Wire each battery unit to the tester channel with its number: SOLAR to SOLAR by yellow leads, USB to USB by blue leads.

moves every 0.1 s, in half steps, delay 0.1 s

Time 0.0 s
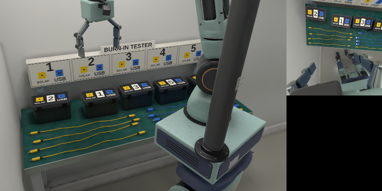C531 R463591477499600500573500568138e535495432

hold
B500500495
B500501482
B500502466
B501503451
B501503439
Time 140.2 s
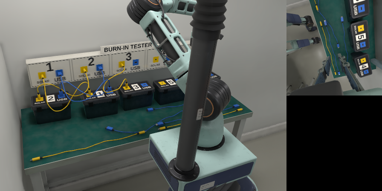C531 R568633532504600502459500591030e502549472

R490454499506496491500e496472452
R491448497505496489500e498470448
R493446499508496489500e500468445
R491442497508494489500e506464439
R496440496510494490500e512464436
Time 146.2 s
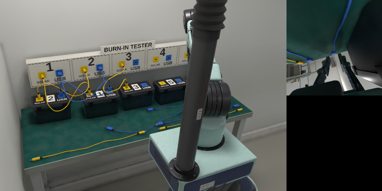C531 R616687574567554550445491583033e552569508

R514514511
R520520514
R520520514501498501500
R517516511
R511512508
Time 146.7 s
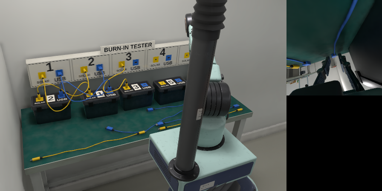C531 R621691577567554551444491583033e555573510

R504506504
R503506503499500501500
hold
R501506501500500500467
hold
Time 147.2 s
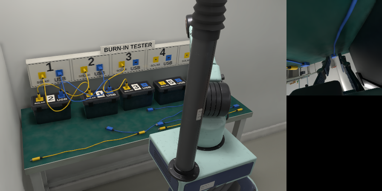C531 R621691578567554551444491583033e555574510

hold
hold
hold
hold
hold
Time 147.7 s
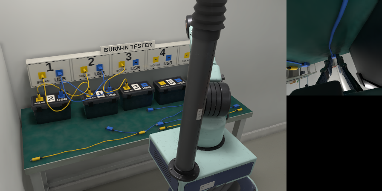C531 R622691578567554551444491583017e555574510

hold
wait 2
R501474496
R501440490
R504406484501504504500
R505390483504508507500
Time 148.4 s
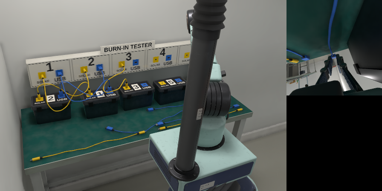C531 R622685577567554551444491582017e555569508

R510382481509518514500
R512376479516530524500
R519376477523536534500
R526380475526540542500
R538392475525540546500e549426411
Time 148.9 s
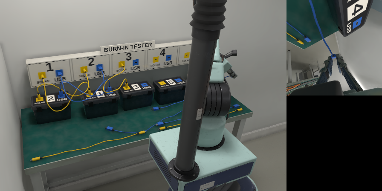C531 R625651571565562544469469590017e555543490

R539408479525536549500e573442412
R531448477524534553500
R514486477522532558500
R494524486519530560500
R477546498517528561500
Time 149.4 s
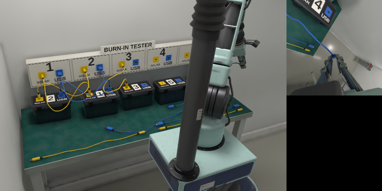C531 R633635565546579541515448584017e573530470

R472552509514528561500
R469546515512528562500
R472540520510530565500
R472532526508528564500
R471530533507528565500
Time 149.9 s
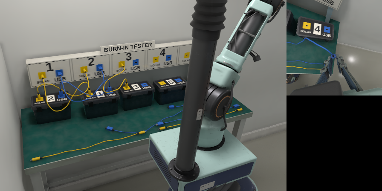C531 R625648567505590543567465566017e596538466

R467528540505528564500
R454528559504524551500
R438530579502516532500
R435528585500508517500
R445520577
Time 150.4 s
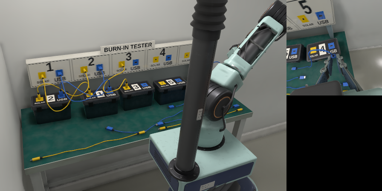C531 R614655581475584547586497550017e612555472

R460512559
R471508542
R488504521
R496500507
hold
